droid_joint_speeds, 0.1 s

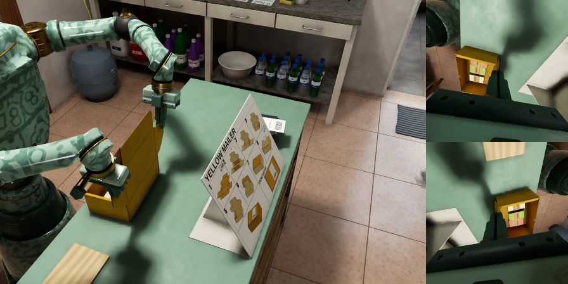R joints 98 21 -88 61 134 -104 -23, 591 -110 182, -5 23 -97, -99 -11 2, 2. L joints 103 39 -95 81 134 -96 -13, 558 196 187, 1 -24 -97, 99 12 -3, 2. Torso joints 345. Base. Camera 1102 -639 950, -30 70 -65, 92 40 1

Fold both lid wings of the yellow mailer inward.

[0.17, 0.21, -0.32, 0.50, -0.17, 0.49, 0.73, 0.97, 0.11, 0.14, -0.15, 0.40, -0.29, 0.31, 0.81, 0.97, -0.001, 0.000, 0.000, 0.00]
